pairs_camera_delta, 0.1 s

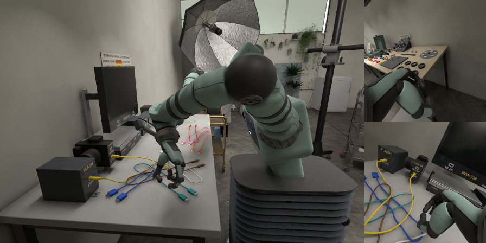R -87 103 879, -7 100 -6, -96 -5 27, 0, tips 15 32 90, 16 46 92, 5 36 63. L -45 160 483, -31 94 -12, -75 -17 64, 14, tips 14 -21 91, 14 -58 92, 5 -36 62. Base. Camera 423, -2 -96 -27

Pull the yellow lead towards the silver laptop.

R: position x=-19 y=+2 z=-3 grip=+1 thumb thumb_x=+0 thumb_y=+0 thumb_z=+0 index index_x=+0 index_y=+0 index_z=+0 middle middle_x=+0 middle_y=+0 middle_z=+0 | L: position x=+0 y=+0 z=+0 grip=+1 thumb thumb_x=+0 thumb_y=+0 thumb_z=+0 index index_x=+0 index_y=-1 index_z=+0 middle middle_x=+0 middle_y=+0 middle_z=+0 | base forward=+0 left=+0 turn_left=+0.0
